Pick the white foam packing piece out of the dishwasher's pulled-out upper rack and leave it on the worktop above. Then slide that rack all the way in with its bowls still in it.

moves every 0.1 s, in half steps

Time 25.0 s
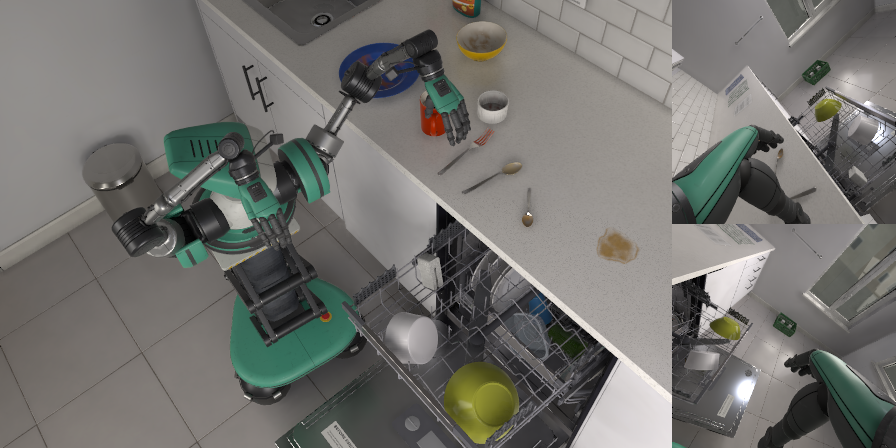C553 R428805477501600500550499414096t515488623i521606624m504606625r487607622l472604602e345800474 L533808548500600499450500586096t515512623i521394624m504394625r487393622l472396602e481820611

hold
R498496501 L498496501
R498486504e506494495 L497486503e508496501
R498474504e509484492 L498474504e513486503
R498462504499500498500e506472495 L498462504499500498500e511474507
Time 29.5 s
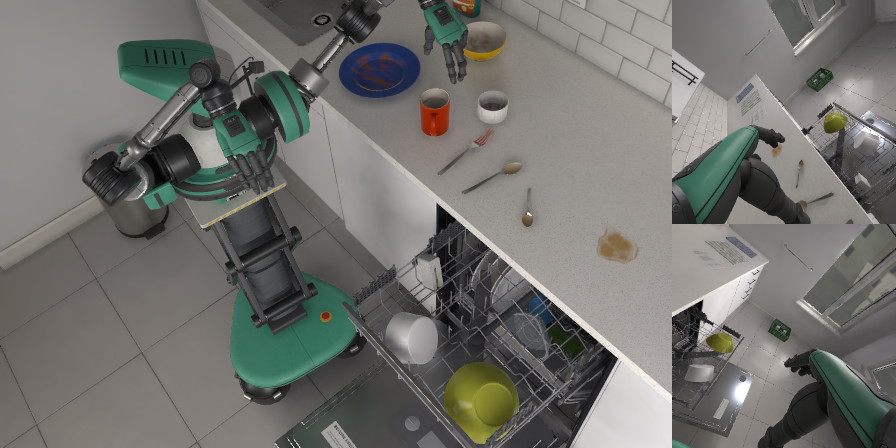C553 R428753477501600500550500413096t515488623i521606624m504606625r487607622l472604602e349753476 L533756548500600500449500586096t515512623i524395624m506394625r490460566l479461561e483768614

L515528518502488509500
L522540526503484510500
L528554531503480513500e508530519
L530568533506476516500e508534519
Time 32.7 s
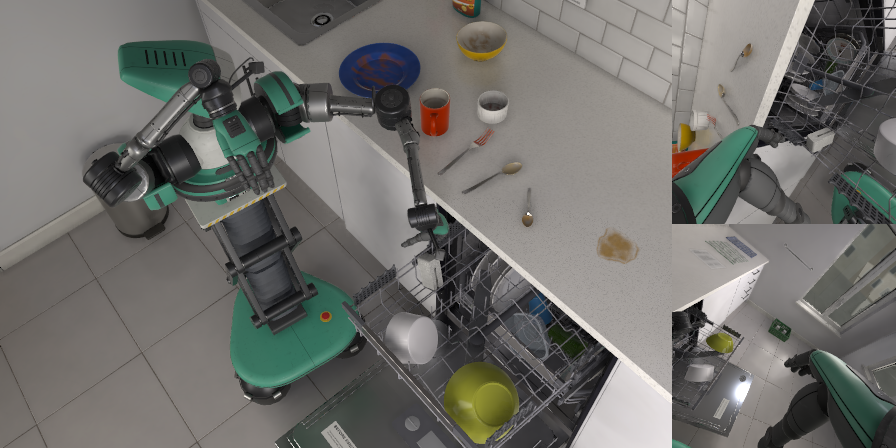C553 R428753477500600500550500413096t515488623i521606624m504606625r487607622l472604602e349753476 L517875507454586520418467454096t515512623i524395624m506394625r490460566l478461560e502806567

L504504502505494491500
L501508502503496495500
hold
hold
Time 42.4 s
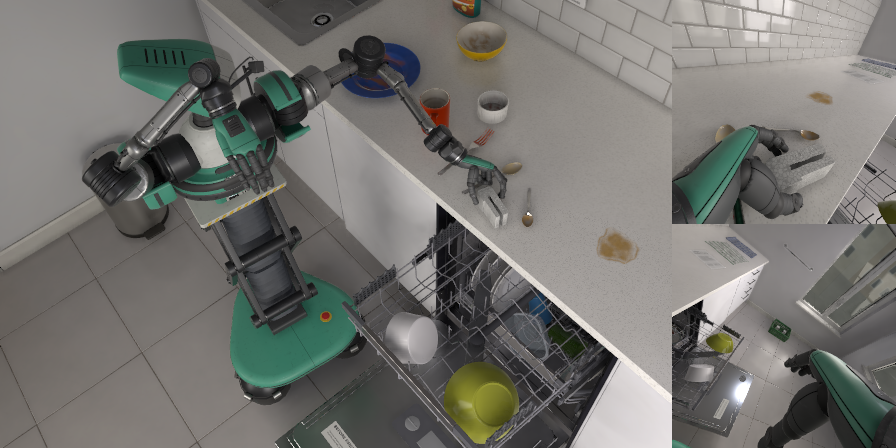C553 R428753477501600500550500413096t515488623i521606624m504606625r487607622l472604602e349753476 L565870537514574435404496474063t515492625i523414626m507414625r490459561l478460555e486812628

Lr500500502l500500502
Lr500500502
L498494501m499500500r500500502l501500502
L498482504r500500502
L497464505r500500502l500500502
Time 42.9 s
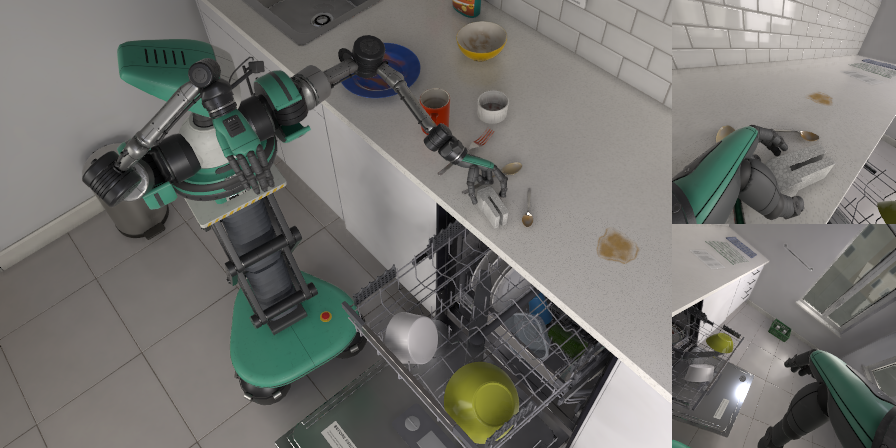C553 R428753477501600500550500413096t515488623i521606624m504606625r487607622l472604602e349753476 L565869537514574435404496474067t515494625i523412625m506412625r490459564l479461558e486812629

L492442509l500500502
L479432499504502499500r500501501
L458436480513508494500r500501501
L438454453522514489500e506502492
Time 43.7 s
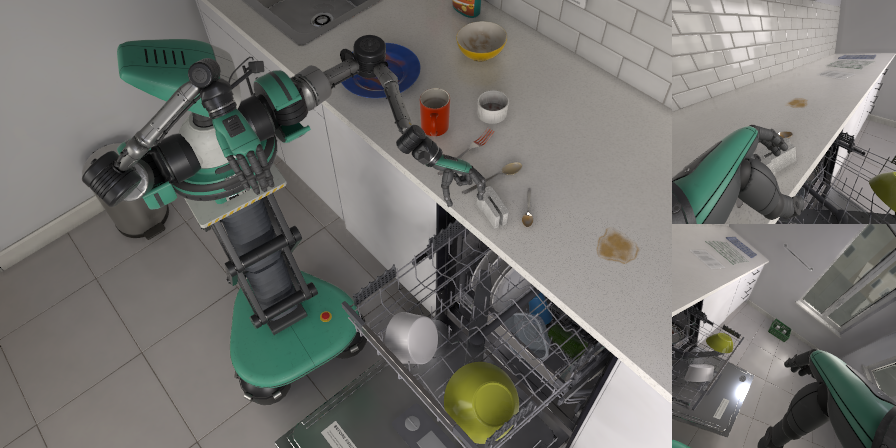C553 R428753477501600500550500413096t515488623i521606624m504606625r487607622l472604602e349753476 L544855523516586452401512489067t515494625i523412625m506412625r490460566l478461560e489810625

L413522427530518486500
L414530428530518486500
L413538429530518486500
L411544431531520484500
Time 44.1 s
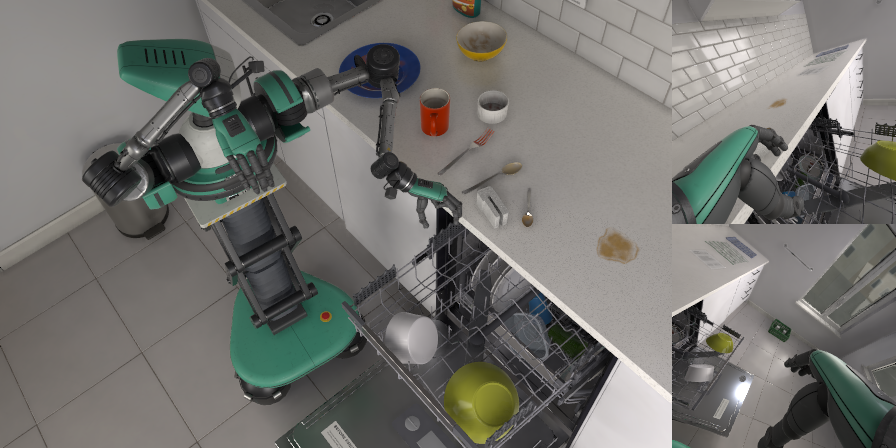C553 R428753477501600500550500413096t515488623i521606624m504606625r487607622l472604602e349753476 L527862509520593469403522506067t515494625i523412625m506412625r490460566l478461560e498808609

L414548434531518484500e535500385
L414552434531518484500e527500376
L414552434530518486500e515504368
L414554434530520486500e503510365
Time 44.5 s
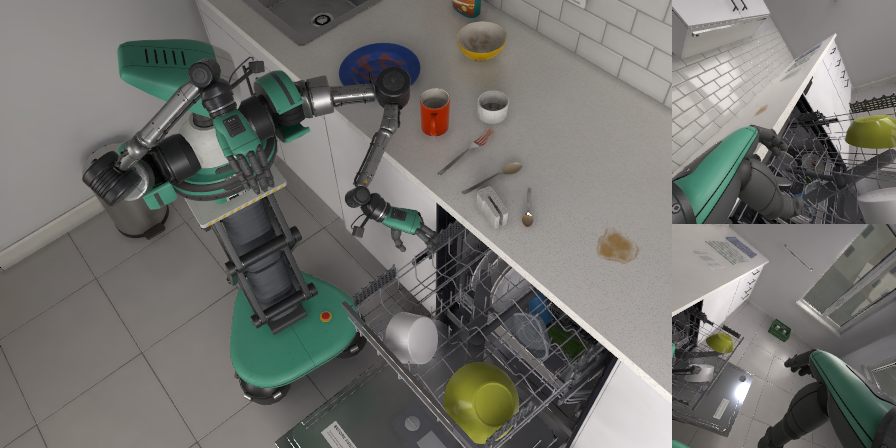C553 R428753477500600500550500413096t515488623i521606624m504606625r487607622l472604602e349753476 L510872496527595487407530524067t515494625i523412625m506412625r490460566l478461560e504808585

L414554434530520486500e489512361
L412554435531518484500e476518361
L412552435531518484500e463526367
L412554435531518484500e451530375
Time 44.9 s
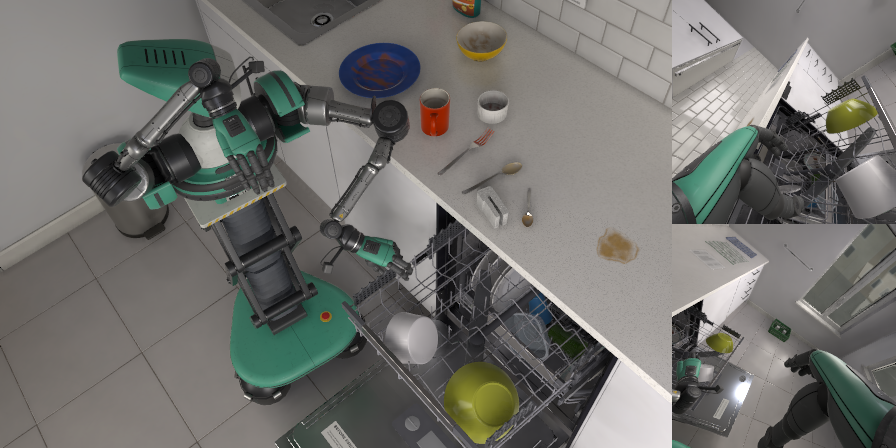C553 R428753477500600500550500413096t515488623i521606624m504606625r487607622l472604602e349753476 L493883484537593504415532542067t515494625i523412625m506412625r490460566l478461560e499812557

L412554435530520486500e439532382
L411554436530520486500e426534389
L414554437530518486500e417534397
L419560443530518486500
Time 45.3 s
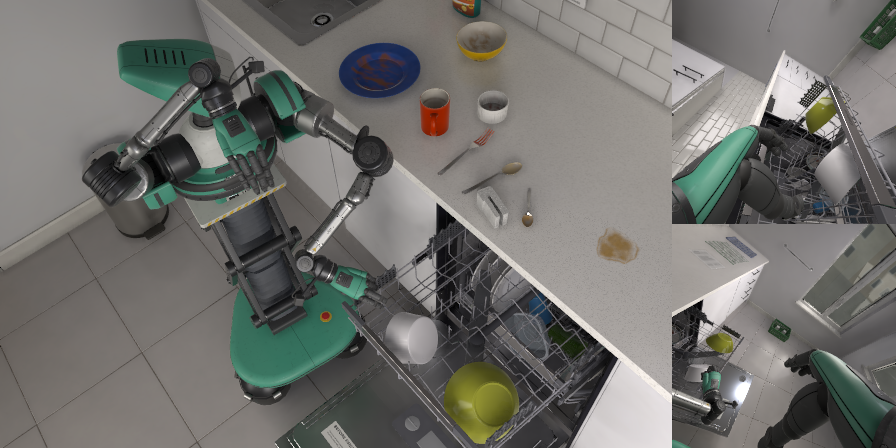C553 R428753477501600500550500413096t515488623i521606624m504606625r487607622l472604602e349753476 L476894471547586518425529560067t515494625i523412625m506412625r490460566l478461560e485819534

L427568449531520484500
L436572454527518485500
L447584461519514489500
L460596471513510494500
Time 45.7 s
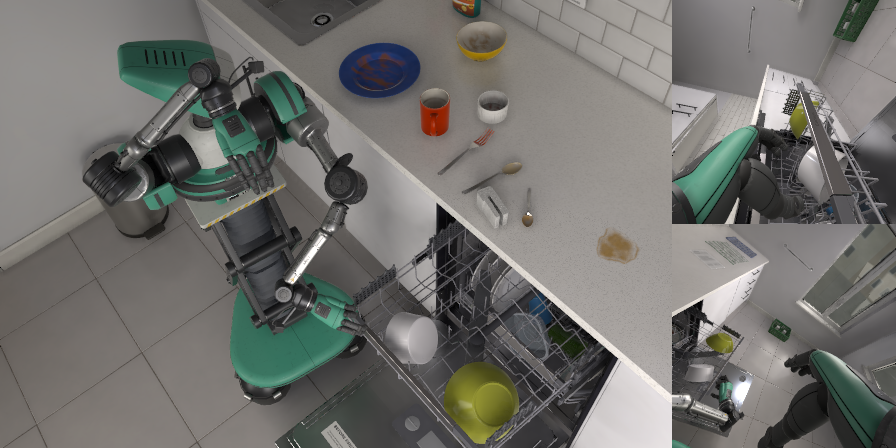C553 R428753477501600500550500413096t515488623i521606624m504606625r487607622l472604602e349753477 L464909462558577528435523573067t515494625i523412625m506412625r490460566l478461560e466830521

L472606479e421580498
L485604489e430586516
L496596495e439582527
L504576502e454562526
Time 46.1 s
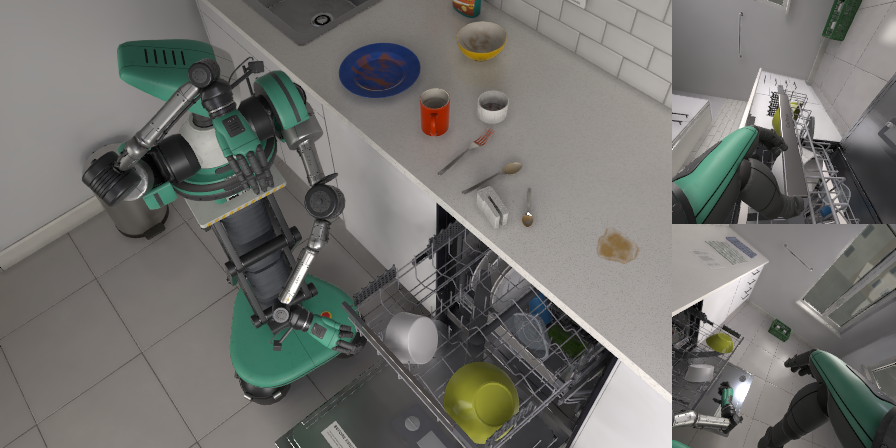C553 R428753477501600500550500413096t515488623i521606624m504606625r487607622l472604602e349753476 L460929459559575529437521575067t515494625i523412625m506412625r490460566l478461560e451846523

L505552503e466542518
L504528502e481522511
L503514500e492510506
hold
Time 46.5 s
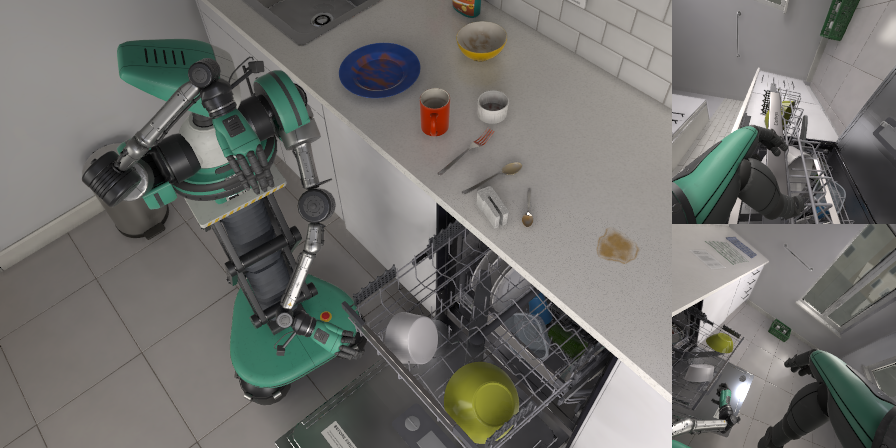C553 R428753477501600500550500413096t515488623i521606624m504606625r487607622l472604602e349753476 L460936460559575529437521575067t515494625i523412625m506412625r490460566l478461560e445851525

L500500500
hold
hold
L508500506
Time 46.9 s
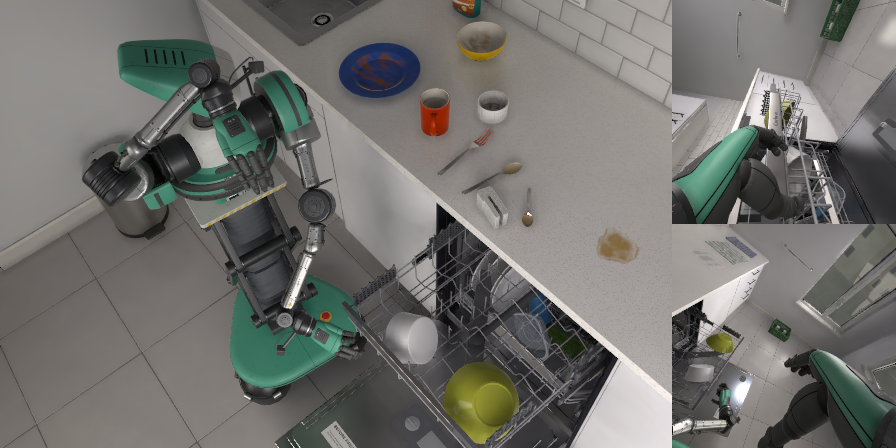C553 R428753477501600500550500413096t515488623i521606624m504606625r487607622l472604602e349753476 L460936460559576528437521575067t515494625i523412625m506412625r490460566l478461560e446852525

L516500513
L525498518e537506516
L529498523
L533500524
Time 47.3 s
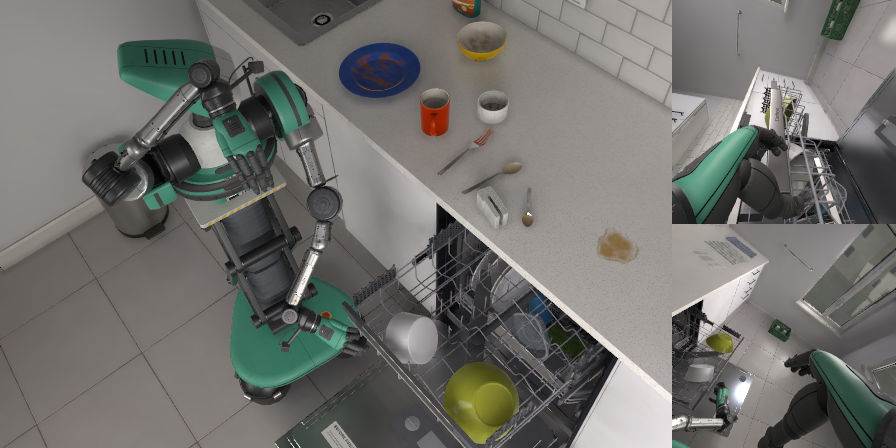C553 R428753477501600500550500413096t515488623i521606624m504606625r487607622l472604602e349753476 L464936463559576528437521575067t515494625i523412625m506412625r490460566l478461560e452852528

L535500523499498498500
L539500528499494498500
L551502536497490497500
L570504546496486495500
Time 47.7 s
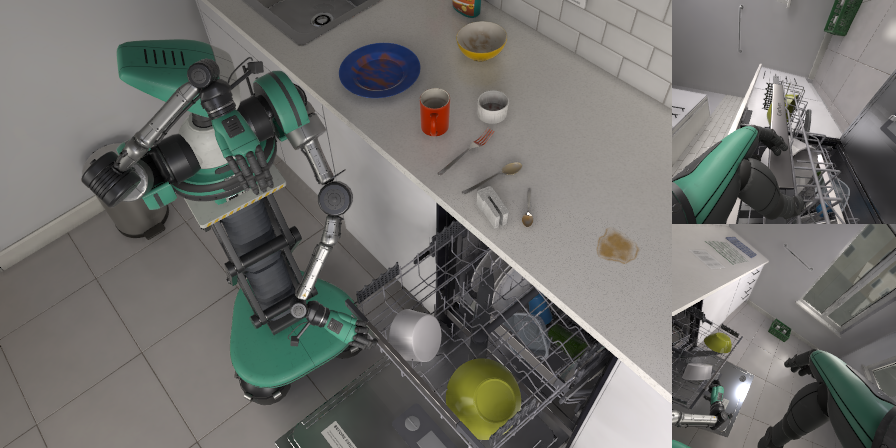C553 R427753477501600500550500413096t515488623i521606624m504606625r487607622l472604602e349753476 L471936468559575529436523573067t515494625i523412625m508412625r490460566l478461560e460852531

L580504556495482494500
L588504562495480494500e550496532
L592506564495480494500m498499501e549492534
L592506564493480495500e548494536
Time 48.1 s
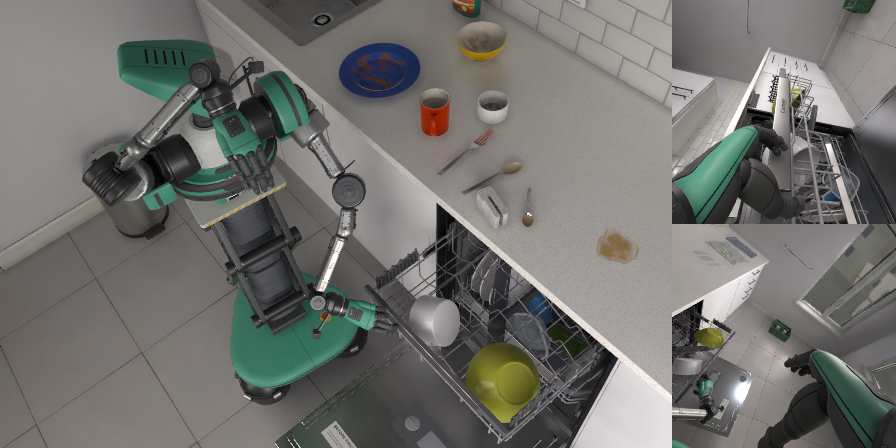C553 R428753477501600500550500414096t515488623i521606624m504606625r487607622l472604602e349753476 L487937479559574532429528565067t515494625i523412625m507413625r490460566l478461560e469851538

L592504564493480495500m498499501e542494538
L592504564495480494500e539494538
L592504564495480494500e533496537
L592506564495480494500m498498500e532496536
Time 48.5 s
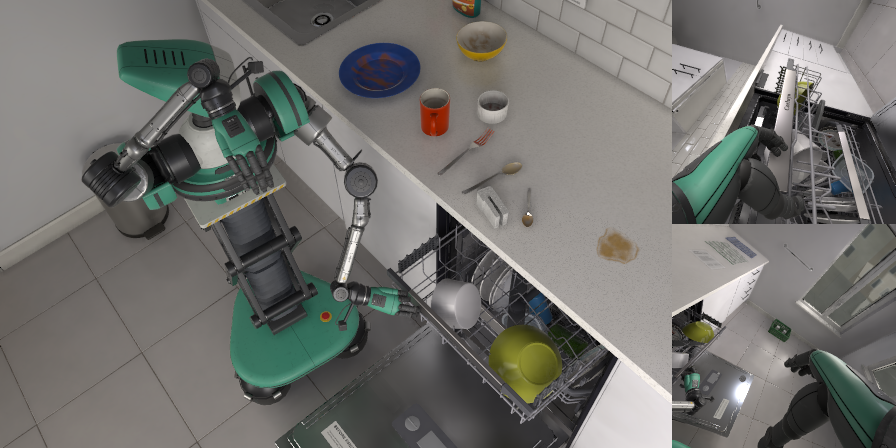C553 R427753477501600500550500413096t515488623i521606624m504606625r487607622l472604602e349753476 L504937491558573536423534554067t515494625i523412625m506413625r490460566l478461560e477850545

L592506564495480494500e528494534
L592506564495480494500e524496532
L592504564493480495500e522496533
L592504564493480495500e520496530
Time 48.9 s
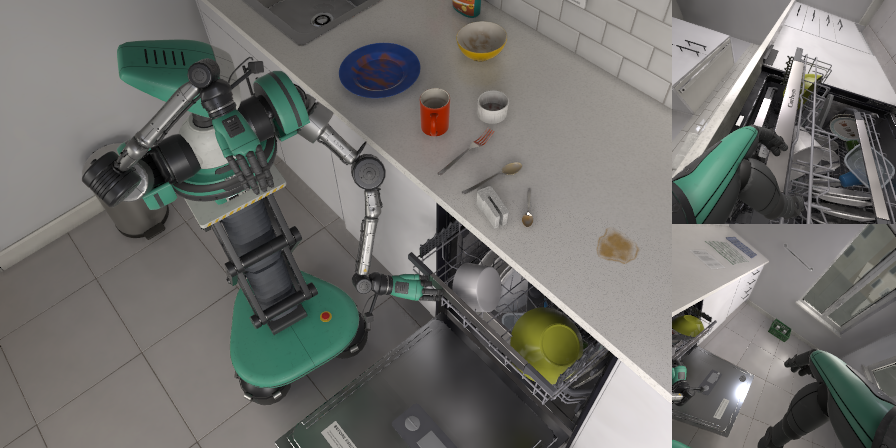C553 R427753477501600500550500413096t515488623i521606624m504606625r487607622l472604602e349753476 L521938503556573540418539543067t515494625i523412625m506412625r490460566l478461560e482849552

L592504564495480494500e516496526
L591504565495482494500e512500524
L591504565495482494500m499498501e509500524
L591504565493482495500e505502519
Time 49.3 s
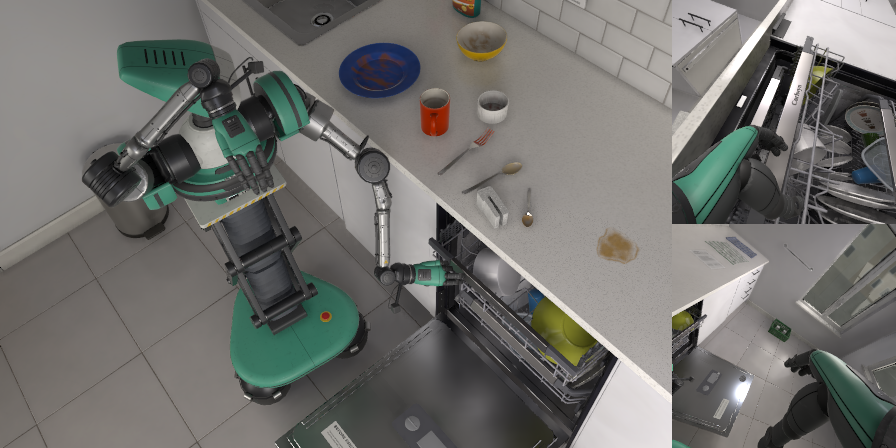C553 R428753477501600500550500413096t515488623i521606624m504606625r487607622l472604602e349753476 L539938515554572544416544532067t515494625i523412625m506413625r490460566l478461560e485849556

L591504565493480495500m500498501e502506512
L587504561495482497500
L579504557496484495500
L564502546496486495500
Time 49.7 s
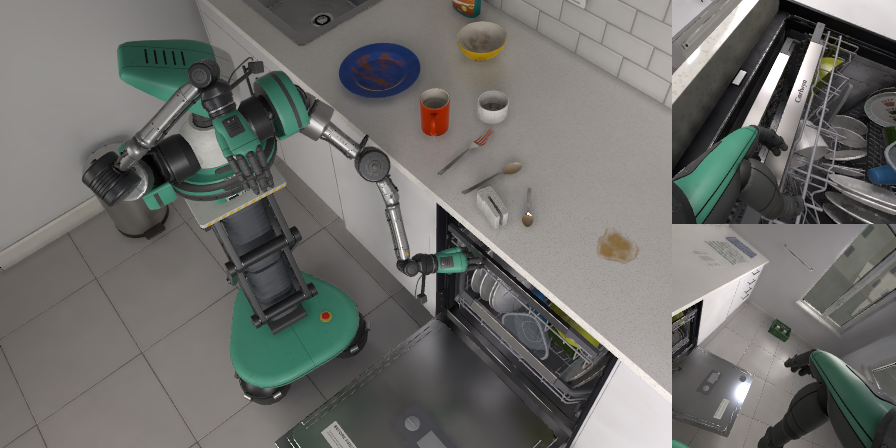C553 R428753477501600500550500413096t515488623i521606624m504606625r487607622l472604602e349753476 L555939526551572547414547520067t515494625i523412625m506413625r490460566l478461560e485850558

L552502537497490497500
L539500528499494498500m499498501
L530500524
L525500521
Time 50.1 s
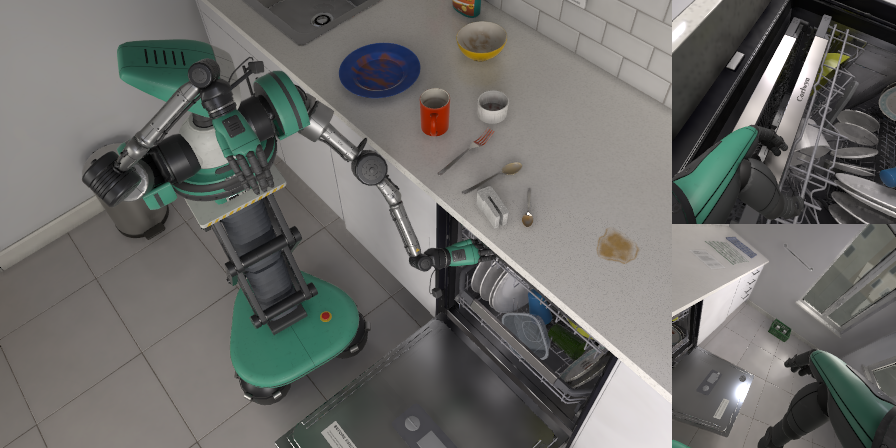C553 R428753477501600500550500413096t515488623i521606624m504606625r487607622l472604602e349753476 L563939532550572549414549516067t515494625i523412625m506412626r490460566l478461560e482852557

L525500521
L524500519
L520500517m500497500
L513500513
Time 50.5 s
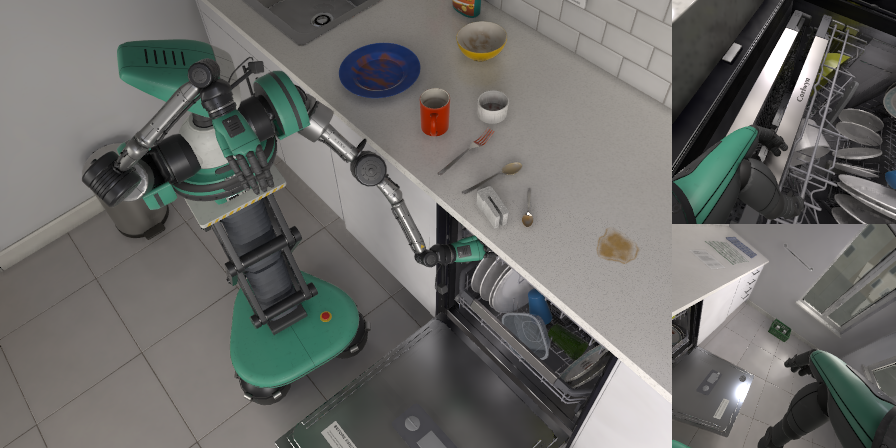C553 R428753477501600500550500413096t515488623i521606624m504606625r487607622l472604602e349753476 L567939535550572549414549516067t515494625i523412625m506413626r490460566l478461560e482853557

Lm500497500
hold
L505502506m499495500
L505502506498498501500
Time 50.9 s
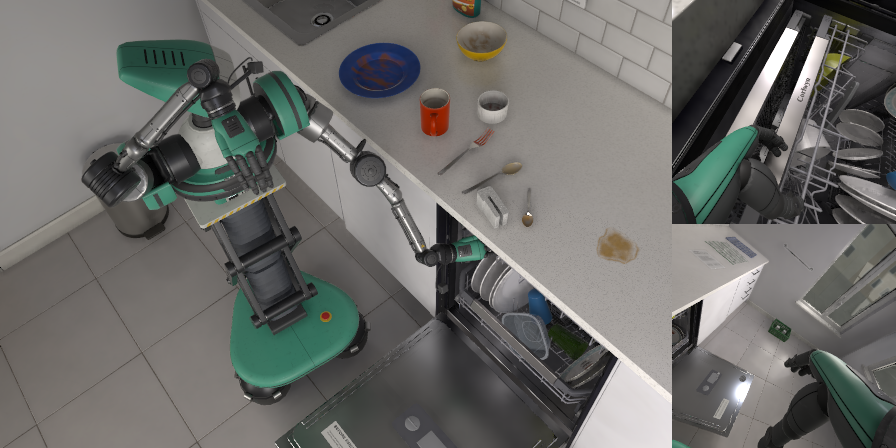C553 R427753477501600500550500413096t515488623i521606624m504606625r487607622l472604602e349753476 L568939535550571549415549516066t515494625i523412625m507414625r490460566l478461560e481853557

Lm499494501
L497500503t500506500i501494500m499488501
L489498496501500502500t500511500i500489500m498480500
L473494483501504502500t500515499i500485499m498473498
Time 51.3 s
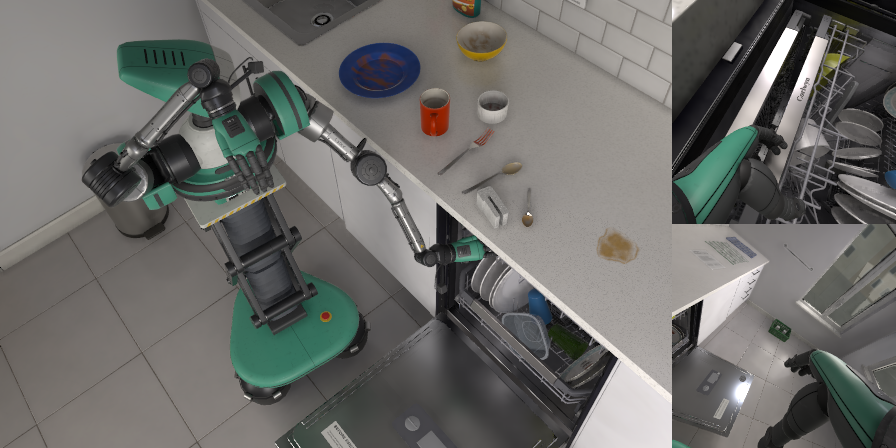C553 R428753477501600500550500413096t515488623i521606624m504606625r487607622l472604602e349753476 L566939535550572549414549516078t515500625i524406626m506408626r490460566l478461560e482853558

L456490469503508503500t500513498i500488498m498472496
L435488456503510503500m500485497e526472510
L420486444504512505500i500498500m501504501
L410486439505514506500i500499500m502510503
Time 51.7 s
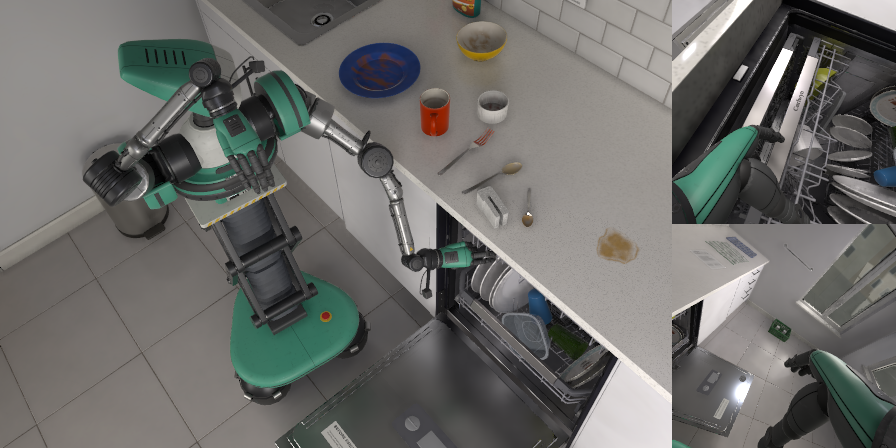C553 R428753477500600500550500413096t515488623i521606624m504606625r487607622l472604602e349753476 L555937527552572547415547522096t515512623i524394624m505384623r490460566l478461560e487848560

L409484438505514506500m501509502
L415486441504514505500
L424488449504512505500m500502500
L441492460503510503500e496496483
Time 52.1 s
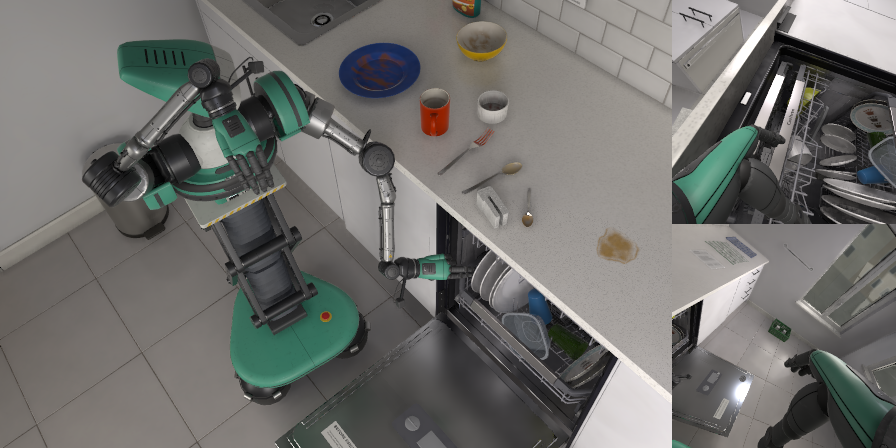C553 R428753477501600500550500413096t515488623i521606624m504606625r487607622l472604602e349753476 L538934515553572544416543532096t515513623i523397625m506393625r490460566l478461560e488846559

L459492472503506503500
L476496484
hold
L497500500500500500500
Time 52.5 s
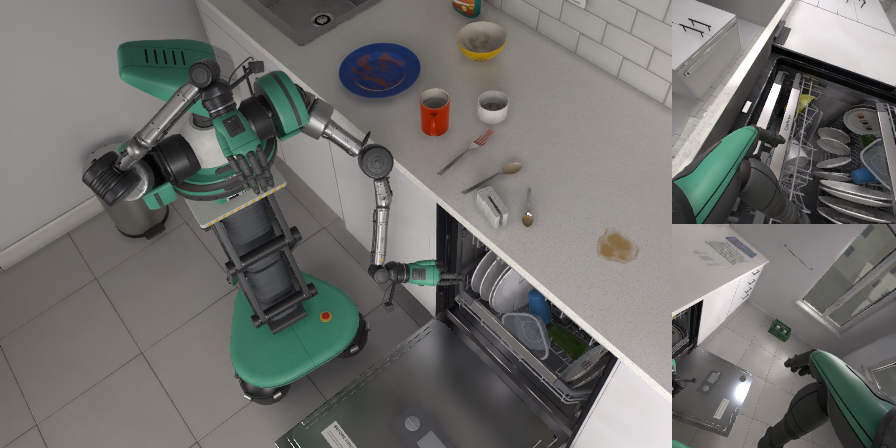C553 R428753477501600500550500413096t515488623i521606624m504606625r487607622l472604602e349753476 L532933511554572543416541535096t515513623i523397625m506393625r490460566l478461560e487846557

hold
hold
hold
hold
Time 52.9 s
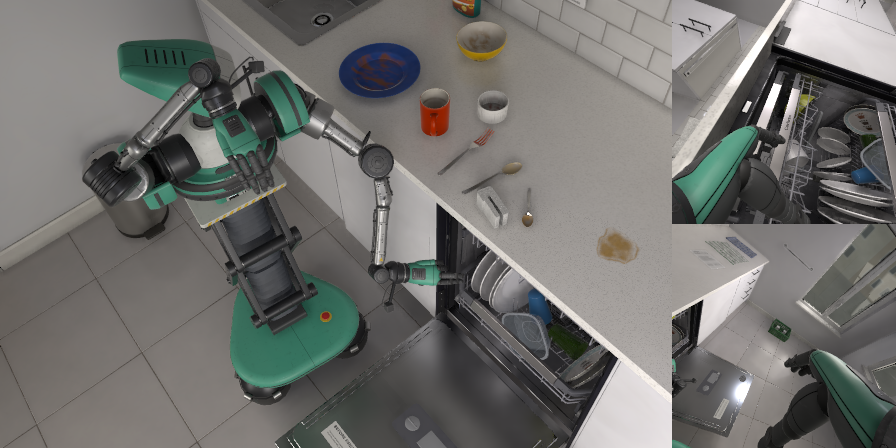C553 R428753477501600500550500413096t515488623i521606624m504606625r487607622l472604602e349753476 L532933511554572543416542535096t515513623i523397625m506393625r490460566l478461560e488846557

hold
hold
L500500500
hold
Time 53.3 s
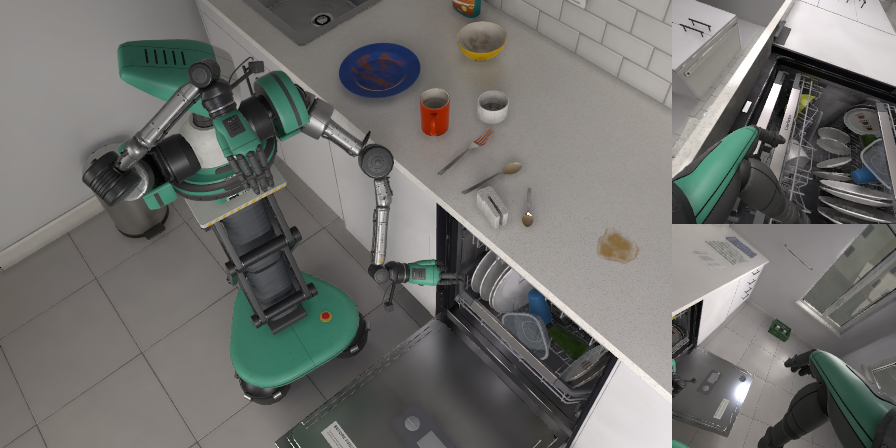C553 R428753477501600500550500413096t515488623i521606624m504606625r487607622l472604602e349753476 L532933511554572543416542535096t515513623i523397625m506393625r490460566l478461560e488846557

hold
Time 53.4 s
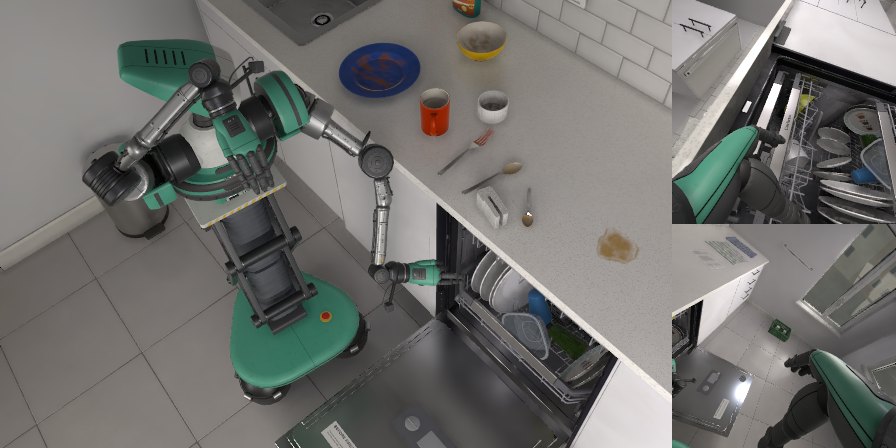C553 R428753477501600500550500413096t515488623i521606624m504606625r487607622l472604602e349753476 L532933511554572543416542535096t515513623i523397625m506393625r490460566l478461560e487846557

hold
hold
hold
hold
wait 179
done
